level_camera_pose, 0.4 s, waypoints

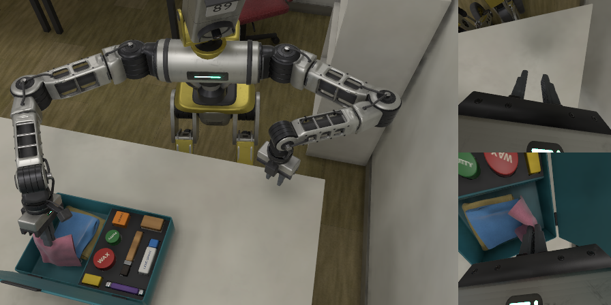R -479 985 400, -7 94 -34, -21 -35 -91, 3. L 132 1001 600, -1 100 0, 81 1 -59, 28. Base. Camera 1132, 0 82 57, 100 0 0
R380746350493594466479465409003 L533750400499600500581501441028 B500500500

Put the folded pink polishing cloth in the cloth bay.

R384756367491590457480456412000
